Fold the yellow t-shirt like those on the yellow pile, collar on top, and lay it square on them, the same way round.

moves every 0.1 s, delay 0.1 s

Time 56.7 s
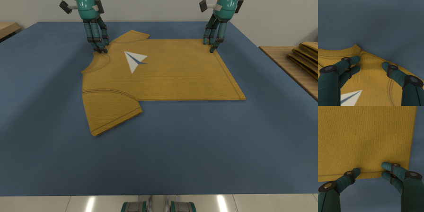C554 R553553364500600501499499600045t500468645i512531646m488531647e556478291 L445552363500600500500500600046t500532646i512469646m488469646e438478290 E500555

Rm500502500
Rt500505500i500495500m500496500 Lt500496500i500505500m500505500
Rm500495500 Lt500495500
hold
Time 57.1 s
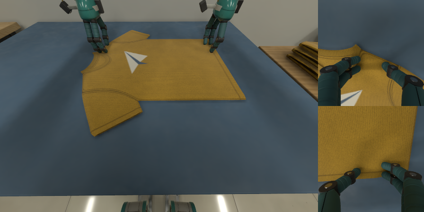C554 R553553364500600501499499600040t500471645i512528646m488529646e556478291 L445552363500600500500500600041t500530646i512472646m488472646e438478290 E500555

Rt500505500i500495500m500495500 Lt500495500i500505500m500505500
Rm500496500 Lt500495500m500505500
Rt500505500i500495500m500496500 Lt500495500i500504500
Rt500504500i500496500m500496500 Lt500495500i500504500m500505500
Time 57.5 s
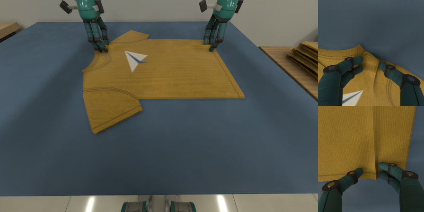C554 R553553364500600501499499600031t500476645i512523646m488524646e556478291 L445552363500600500500500600031t500525645i512476646m488476646e438478291 E500555

Rt500504500i500496500m500496500 Lt500495500i500504500
Rt500504500i500496500m500496500 Lt500495500i500504500m500504500
Rt500504500i500496500m500496500 Lt500496500i500504500m500504500
Rt500504500i500496500 Lt500496500i500504500m500504500
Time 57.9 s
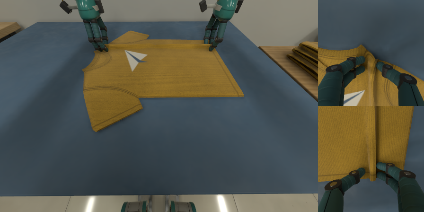C554 R553553364500600501499499600022t500480645i512519646m488519646e556478291 L445552363500600500500500600021t500519645i512481646m488481646e438478290 E500555

Rt500504500i500496500m500496500 Lt500496500m500504500
Rt500504500i500496500 Lt500496500i500504500m500504500
Rt500504500i500496500m500497500 Lt500496500m500504500
Rt500504501i500496501m500497501 Lt500496501i500503501m500504501
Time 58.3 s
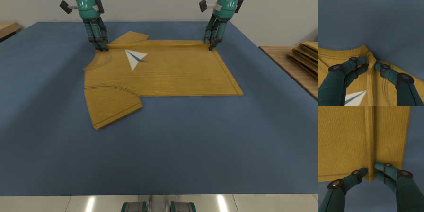C554 R553553364500600501499499600013t500485645i512514646m488515646e556478291 L445552363500600500500500600012t500514645i512485646m488485646e438478290 E500555

Rt500504501i500496501m500497501 Lt500496501i500503501m500504501
Rt500504500i500495500m500496500 Lt500496500i500504500m500505500
Rt500505500i500494500m500495500 Lt500495500i500505500m500506500
Rt500505500i500494500m500495500 Lt500495500i500505500m500506500
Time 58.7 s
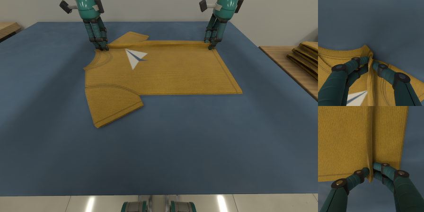C554 R553553364500600501499499600004t500490646i512509647m488511646e556478291 L445552363500600500500500600003t500510646i512489646m488489647e438478290 E500555

Rt500505500i500494500m500496500 Lt500495500i500504500m500505500
Rt500506499i500493499m500495500 Lt500499500i500505500m500506500
Rt500501499i500492499m500495500 Lt500499499i500506500m500502499
Ri500497499m500494500 Li500507499
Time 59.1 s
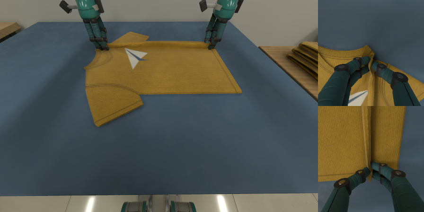C554 R553553364500600501499499600000t500491647i512506648m488508647e556478291 L445552363500600500500500600001t500510647i512492648m488491648e438478291 E500555

Rm500493499 Li500507499
Ri500496498m500495499 Lt500489495i500508496m500509496
Rt500512495i500489496m500492496 Lt500478489i500516492m500518492
Rt500523488i500481491m500484491 Lt500469481i500523487m500525487
Rt500532480i500475485m500477486 Lt500470481i500524487
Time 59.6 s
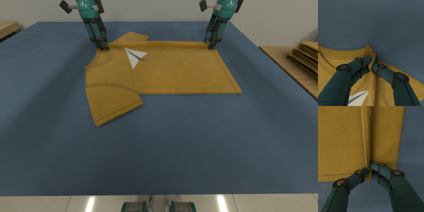C554 R553553364500600501499499600000t500490646i512504647m488504647e556478291 L445552363500600500500500600000t500508646i512494647m488493646e438478291 E500555

hold
Rt500530481i500476486 Li500523487
hold
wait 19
R501501500e508501500 L499501500
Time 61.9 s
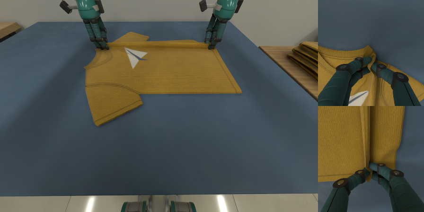C554 R553553364500600501499499600000t500491645i512503647m488504646e556478291 L445552363500600500500500600000t500508645i512494646m488494646e438478290 E500555

R501498501e516501501 L499498501501500500500
R501492501501500500500e529499500 L499492501502500500500
R500486500502500500500 L499488499502500500500
R501483499503500500500 L500483499503500500500
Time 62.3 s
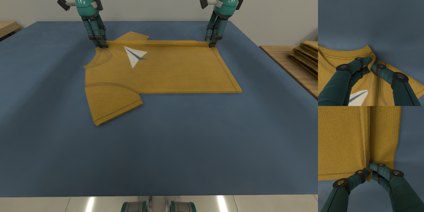C554 R553549364500600503499497600000t500491645i512503647m488504646e568477291 L445548363500600503500497600000t500508645i512494646m488494646e429475290 E500555

R501485498503500500500 L500485499503500500500
R500485499502500500500 L500485500502500500500
R500484500502500500500 L500485500502500500500
R500483500503500500500 L499484500503500500500
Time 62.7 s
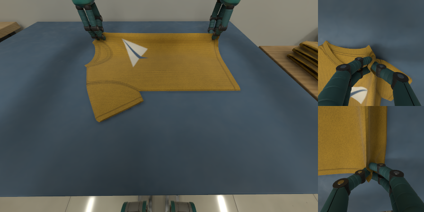C554 R553542364500600507499493600000t500491645i512503647m488504646e576474290 L445541363500600507500493600000t500508645i512494646m488494646e421471289 E500555

R500483499503500500500 L500484500503500500500
R500483499502500501500 L500484500502500500500
R501484500502500501500 L500485500502500500500
R500485500502500500500 L500486500503500500500
